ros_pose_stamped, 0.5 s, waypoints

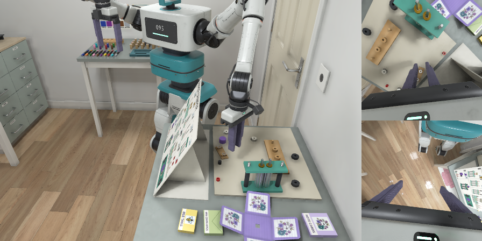R 355 -117 1167, 0 0 -100, 0 100 0, 128. L 332 536 905, 0 0 -100, 99 -12 0, 26. Base. Camera 1054 912 1539, -63 -56 -55, -65 76 -3
right_pose: {position: {x: 0.3547, y: -0.1169, z: 1.1667}, orientation: {x: 0.000, y: 1.000, z: 0.001, w: 0.000}}
right_gripper: {position: 0.1280}
left_pose: {position: {x: 0.3318, y: 0.5364, z: 0.9047}, orientation: {x: 0.747, y: 0.664, z: 0.000, w: 0.000}}
left_gripper: {position: 0.0261}
base: {forward: 0.0000, left: 0.0000, turn_left: 0.000}

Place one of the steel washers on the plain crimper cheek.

right_pose: {position: {x: 0.3546, y: -0.1167, z: 1.1665}, orientation: {x: 0.000, y: 1.000, z: 0.001, w: 0.000}}
left_pose: {position: {x: 0.3156, y: 0.4930, z: 0.8608}, orientation: {x: 0.439, y: 0.899, z: 0.000, w: 0.001}}
